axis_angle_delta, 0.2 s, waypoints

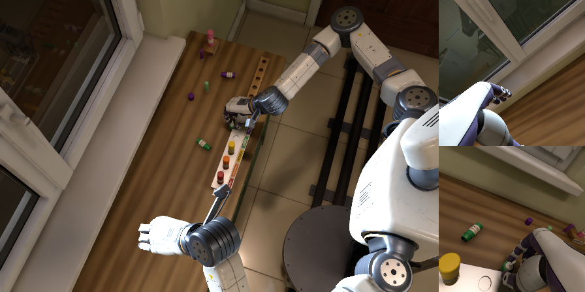R 552 -184 808, 7 20 -98, 97 -25 2, 7, tips 15 30 124, 16 61 125, 7 44 66, -10 40 59, -21 39 54. L 539 307 1171, 0 0 -100, -100 0 0, 96, tips 15 12 123, 21 -106 124, 4 -106 125, -13 -107 122, -28 -104 102. Base. Camera 380 467 2144, 13 -38 -92, -94 -33 1

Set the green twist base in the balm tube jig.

right position: -2.2 2.7 -0.1; rotation: 0.00 0.00 1.00 4.0; gripper: 0.0; thumb: 0.2 1.5 -0.5; index: 0.2 -1.4 -0.5; middle: 0.0 0.0 -0.2; ring: 0.0 0.1 -0.2; little: 0.0 0.1 -0.1
left position: 0.0 0.0 0.0
base: 0.0 0.0 0.0
